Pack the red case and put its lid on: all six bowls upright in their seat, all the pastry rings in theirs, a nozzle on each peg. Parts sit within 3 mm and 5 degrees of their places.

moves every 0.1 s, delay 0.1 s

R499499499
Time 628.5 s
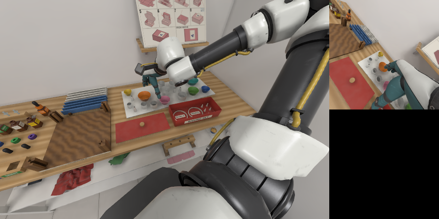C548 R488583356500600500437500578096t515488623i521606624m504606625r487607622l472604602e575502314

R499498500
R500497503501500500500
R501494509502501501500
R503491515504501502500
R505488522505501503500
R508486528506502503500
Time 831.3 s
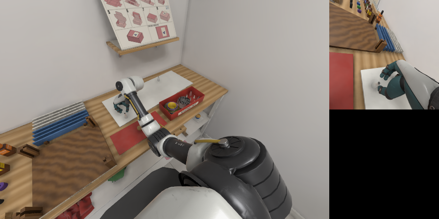C548 R439633365500600500400500501022t515528625i524566626m507565625r490540566l479539559e500615304

R499515499
R500512499
R500506498
R500501499
hold
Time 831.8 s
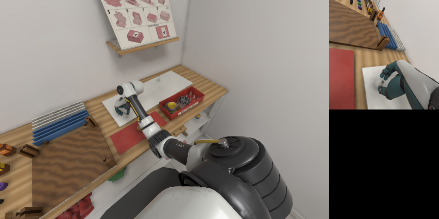C548 R439640365500600500400500501022t515528625i524566626m507565625r490540566l479539559e500616303

R500498499
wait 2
Rt500506500i500494500m500495500
hold
Rt500506500i500493500m500495500
Rt500505500i500493500m500495500
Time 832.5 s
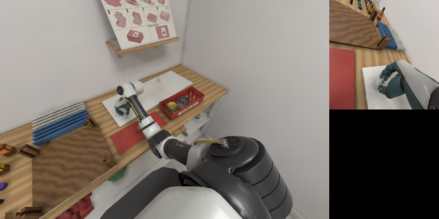C548 R439640365500600500400500501015t515532625i524561626m507562625r490540566l479539559e500616303

Rt500505500i500493500m500495500
Rt500505500i499493500m500495500
Rt501502499i499497499m499499499
Rt501507498i499496498m499498499r500500498l500500499
R500496499t501508497i499496497m499498498r500500497l500500497
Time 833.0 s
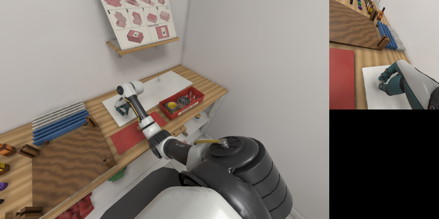C548 R439640365500600500400500501006t514535625i524555627m507557626r490540566l479539559e500616303

R501490499500501500500t502508497i500499498
R506481501501503500500t502506498m500499499r500500497
R512475504501507500500l500501498
R522472509500512501500t500503499r500501498
R533473515499518501500m500497499
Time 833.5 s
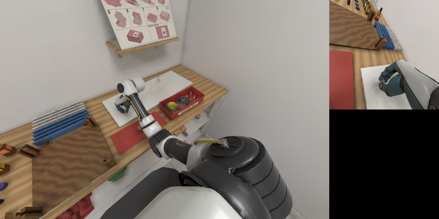C548 R441634366500600501400500506004t515537624i524554625m506558625r490540562l479539556e501616304

R543477520500523501500
R549481522500527501500
R552486523500529502500
R552489523501529502500
R552492523501529501500
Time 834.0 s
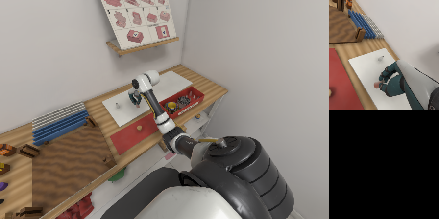C548 R462624376497600501411497545004t515537624i524554625m506557625r491541561l478540555e519619309

R552493523501529501500
R552495524501529501500
R553496524501530501500t499504499r499501499
R553497524502530501500l500500499
R552498524502530501500t499505499
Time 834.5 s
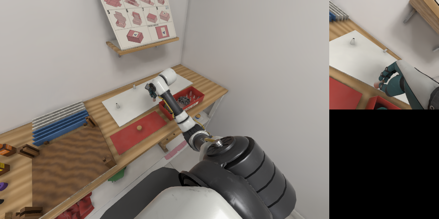C548 R489621389496600504444495583004t515537624i524554625m506557625r490541561l478540555e543618313

R552498524502529501500
R552498524502529501500i499498500
R553499524502530500500r500500499
R552499523502530500500l501500499
R551499523502529500500
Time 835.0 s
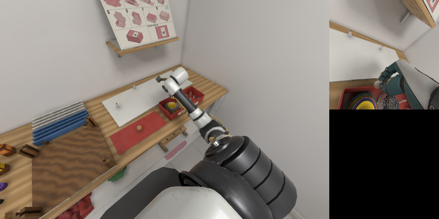C548 R515621402497600509492491599004t514537624i524554626m506557625r490542560l478540554e560611315

R550498523502528499500
R546498521502526499500
R540498518502523499500
R532500515502519499500
R525503511501515499500
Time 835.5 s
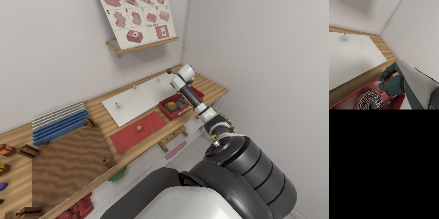C549 R539621414502599512538488592004t514537624i524554626m506557625r490541559l479540554e564606318

R518508507501511500500
R512513505501507500500
R507516503501504499500
R503516500500502499500
R501514499
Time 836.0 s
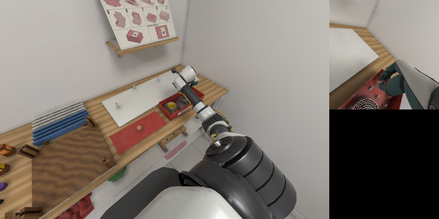C549 R548627418505599512554487583004t514537624i524554626m506557625r490541559l479540554e561606319

R500511499500501500500
R500507499
hold
R500499498
hold
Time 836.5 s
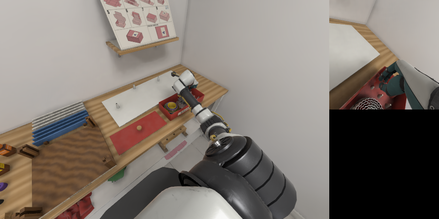C549 R549632419505599512555487583004t514537624i524554626m506557625r490541559l479540554e560608318

hold
R498500498503500499500
R497505497506500499500
R497513497505499499500
R498517498
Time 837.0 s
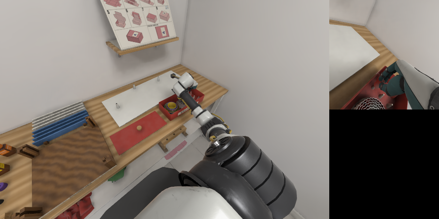C549 R548634418506598517555482582004t514537624i524554626m506557625r490541559l479540554e560609316

R499515499
R499509499
hold
hold
hold
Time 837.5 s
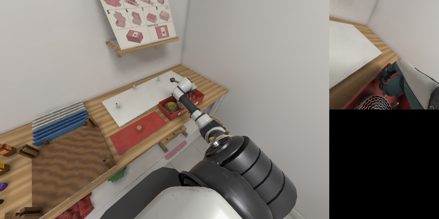C549 R548640418506598518554482582004t514537624i524554626m506557625r490541559l479540554e559612314

Rt499502499i500499499m500498499
R500497499t501500500i500499500m500499500
Rt500498500i500502500m500502500
Rt500497500i500504500m500504500
R500497499
R500495499i500505500m500501500r500500501l500500501
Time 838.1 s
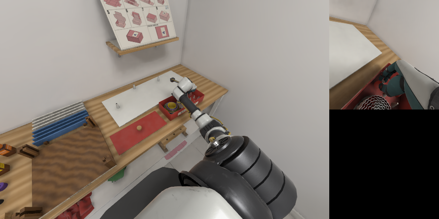C549 R548640418506598518554482582007t514535624i524555626m506559625r490541559l479540554e559612314

R500490498m500499500r500499503l500499502
R499484498t501500500r500499505l501498503
R497477498500499500500r500499505l501498503
R491473497500496500500r500500502
R477476493499490500500r500500502l500500502
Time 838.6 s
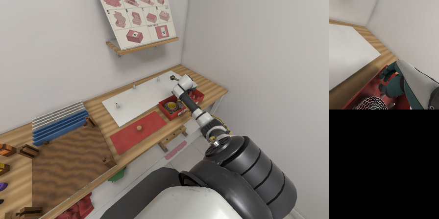C549 R548635418506598518554482582011t515534624i524560626m506560625r490540564l479538557e561610315

R461484490498484500500i500499500
R449491487498478501500
R444496486498476501500l500501501
R442498485497474500500
R442498485497474500500
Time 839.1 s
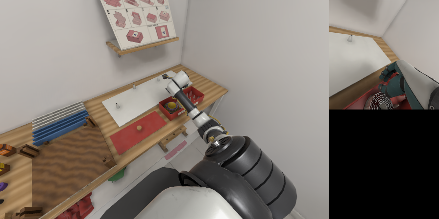C549 R528628414501599516528484595011t515534624i524560626m506560625r490540566l479538559e556613315

R443498486498475500500
R442499485498475500500
R442498485498475500500
R442498485498474499500
R442498486498474499500
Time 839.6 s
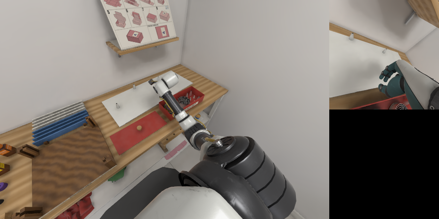C548 R499628406496599511484489598011t515534624i524559626m506560625r490540566l478539559e540617313

R442498486498474499500
R442498485498475499500
R442499485498475498500
R442499485498475498500
R442498485499474498500
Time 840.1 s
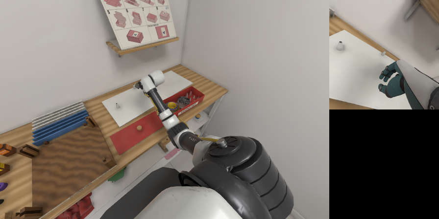C548 R470628399495600505443493582011t515534624i524559626m506560625r490540566l478539559e519615313

R442499485499474499500
R442500485499475499500
R444500485499476498500
R447500486500477498500
R454501488500480499500
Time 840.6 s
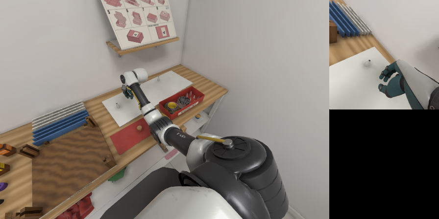C548 R441629392497600500413498550011t515534624i524559626m506560625r490540566l478539559e499605315

R463502489500484499500
R472502491501488499500
R478502493501490500500
R483503495500493500500
R487504496500495500500
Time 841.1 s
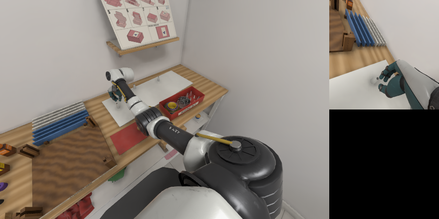C548 R423631388500600500403500524011t515534624i524559626m506560625r490540566l478539559e488592317

R492503497500497500500
hold
hold
R501498498
hold
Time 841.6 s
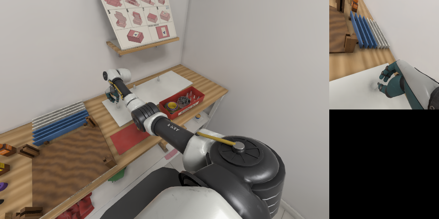C549 R420633387500600500402500519011t515534624i524559626m506560625r490540566l478539559e486588318

hold
R501499499t500494500i500506500m500506500
R502500499
R502501499
R502502498
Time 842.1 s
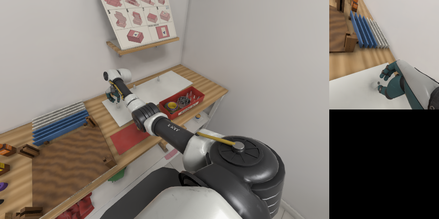C548 R420633387500600500402500519021t515529624i524564626m506565625r490540566l478539559e486588318

R501502498
R501504498
R500508499
R500513498
R500511498
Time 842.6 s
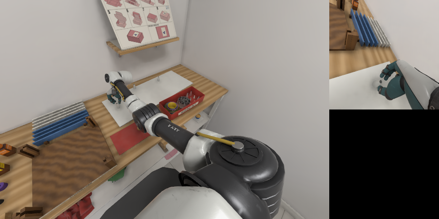C548 R421637387500600500402500519023t515528624i524565626m506566625r490540566l478539559e486589317

R500506498
R500501499
hold
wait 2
Rt500506500i500494500m500495500
hold
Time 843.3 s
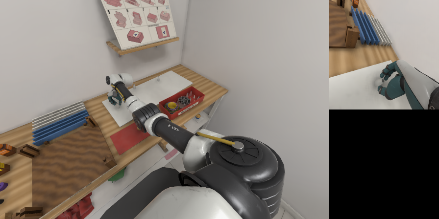C548 R421640387500600500402500519023t515528624i524565626m506566625r490540566l478539559e486589318

Ri500494500m500495500
Rt500505500i499494500m500495500
Rt500504500i499494500m500495500
Rt500504500i500493500m500495500
Rt500499500i500499499m500495500
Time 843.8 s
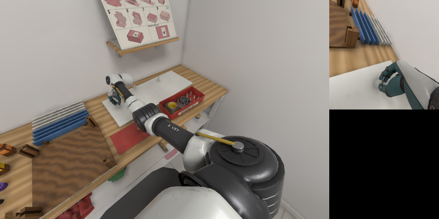C548 R421640387500600500402500519008t515535625i524557626m506558625r490540566l478539559e486589318

Rt500502500i500498499m500499500
Rt501507498i499496498m500499499r500500499
Rt501508498i499495499r500500497l501500497
R501495498
R501489498m500498499r500500497
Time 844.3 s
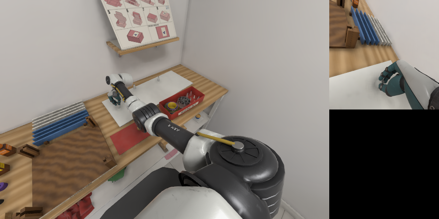C548 R421640387500600500402500519005t515536625i524555626m506556625r490540565l479539559e486589318

R505482499t501505499r500501498l500501498
R512475499500499500500r500501498
R523472500500498500500
R534472502500497499500
R544474504500497500500t502506498
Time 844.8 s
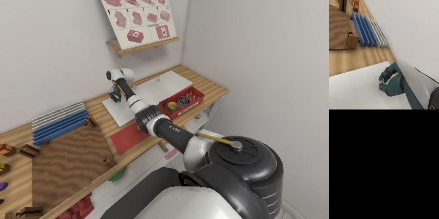C548 R425631388500600500402500518005t514536625i524555626m506556625r490541561l479540555e489592318

R550479504500497500500t502507498m500498499r500501499l500500499
R555483504499497500500
R556487504499496500500i499495498r500501498
R557489505499496500500
R557492505500496500500
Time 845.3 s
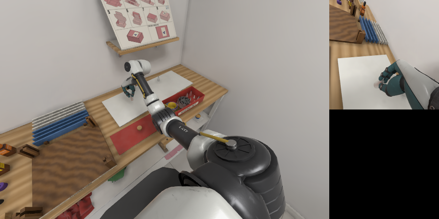C549 R450622390500600500401500513004t515536625i524555626m506556625r490542560l478540554e506600322

R557493505500496499500
R556495504499496499500
R557495504499497500500
R557497504499497500500
R557497505499496500500
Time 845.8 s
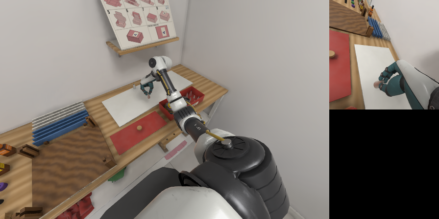C549 R479619393500600500400500506004t515536625i525555626m506556625r490542559l478540554e531602328

R557498505500496500500
R556499505500497500500
R556500504500497500500
R556500504499496500500
R557500504499496500500
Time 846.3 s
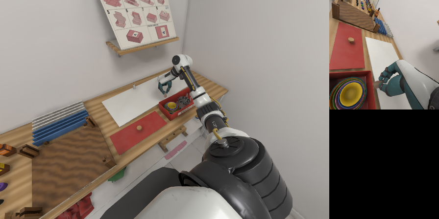C549 R507619397500600499400500500004t515536625i525555626m506556625r490542559l478540554e556596329

R557501505500496500500
R557503505500497500500
R555504504500497500500
R554506504500497500500
R550507503500497499500
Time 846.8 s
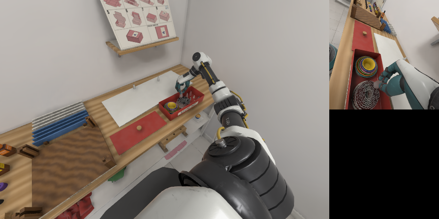C549 R535621400500600499400499494004t515536625i525555626m506556625r490542559l478540554e572585328

R544509503500497499500
R534510502500497499500
R526510501
R519510499
R514510498500499500500
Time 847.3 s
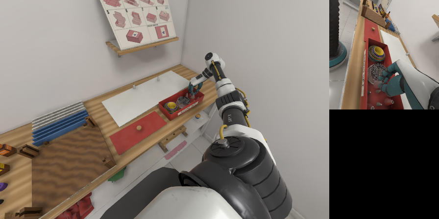C549 R556627402500600499401500489004t515536625i525555626m506556625r490542559l478540554e571581330

R508510498
R503508498
R501505497500500499500
R500501496
hold
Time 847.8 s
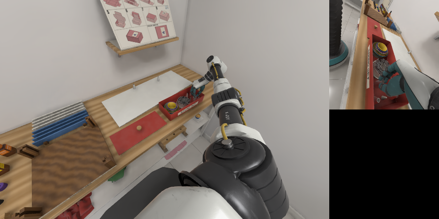C549 R560632403500600498401499488004t515536625i525555626m506556625r490542559l478540554e566579333

hold
hold
hold
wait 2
R498497495
hold
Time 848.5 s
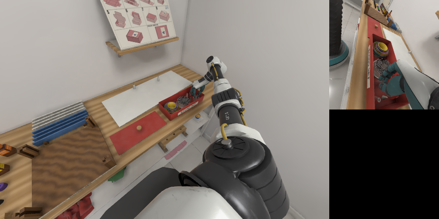C549 R560632403500600498401500488004t515536625i525555626m506556625r490542559l478540554e567580333

hold
hold
R499500497
R498504497
R498512497
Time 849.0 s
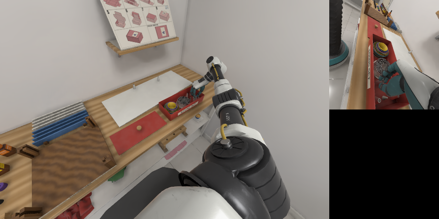C549 R560633402500600498401500488004t515536625i525555626m506556625r490542559l478540554e568580332

R499518497
R498515497t503507498l500500499
R498508497
hold
hold
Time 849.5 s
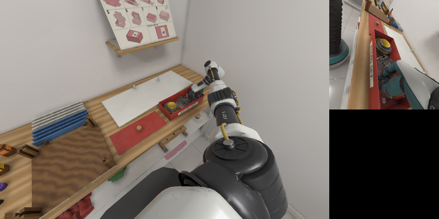C549 R560640403500600498401500488004t515536625i525555626m506555625r490542559l478540553e563580334

hold
hold
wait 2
R499497495
hold
hold
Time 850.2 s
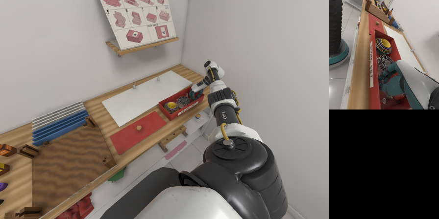C549 R560640402500600498401500488004t516536625i525555626m506555625r490542559l478540553e563580334

hold
Rt501505499i499496499
R499497496t500502500i499499500m500499500
Rt500499500i500501500m500501500
Rt500497500i500503500m500504500
R499496496t500497500
R499494496
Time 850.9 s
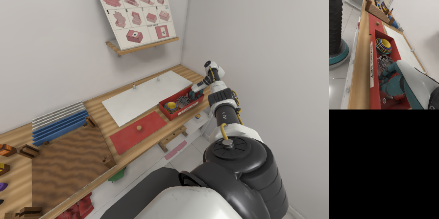C549 R560640402500600498401500488007t515535625i525557626m506556625r490542559l478540553e563581334

R499490496t500500499i499503499r500500502l500500502
R499485496i499502499r500500503l500500503
R499480496r499501504l500500503
R499478496r500500502l500500503
R499477496r500500502
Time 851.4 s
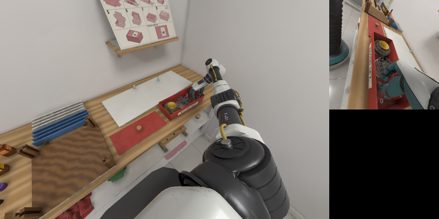C549 R560635402500600498401500488011t515534624i524560625m506559625r490542562l478540556e567581332

R499479497i500499500
R499486497r500500502l501500501
Rr500499501
Rr500499501
Rr500499501l500499501
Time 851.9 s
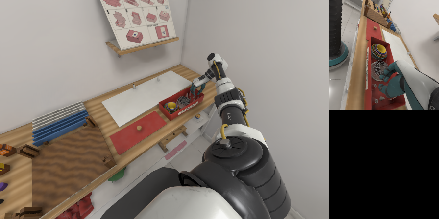C549 R560628402500600498401500488011t515534624i524559625m506559625r490541565l479540558e570579331

hold
Rr500499501
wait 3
B500499501
R499498497 B499495505
B497490510
B496484515
B495479520
